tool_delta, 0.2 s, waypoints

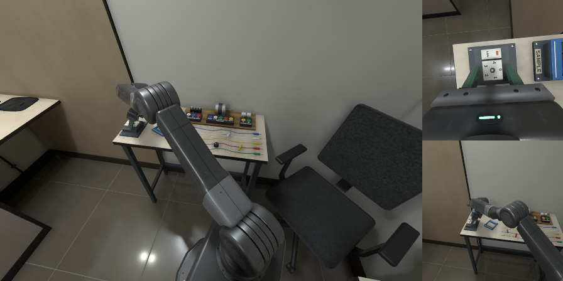R -431 598 733, -45 89 7, 16 0 99, 58. Camera 650, 0 71 70, 100 0 0

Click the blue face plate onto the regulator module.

R504500489500500501504
